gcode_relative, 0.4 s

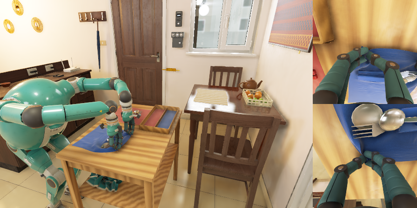R 622 -92 784, 4 0 -100, 1 100 0, 0, tips 0 -5 145, 12 6 147, -12 6 146. L 629 62 786, 5 0 -100, -1 -100 0, 0, tips 0 11 145, 12 0 146, -12 -1 145. Base. Camera 1064 -749 1356, -28 88 -39, 95 30 -1

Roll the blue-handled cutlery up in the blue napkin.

T1 G91 G1 X-17.5 Y-1.0 Z21.7 A-0.4 B-6.8 C0.1 S0.0
T2 G91 G1 X-18.2 Y1.8 Z22.2 A-0.1 B-7.1 C-0.2 S0.5
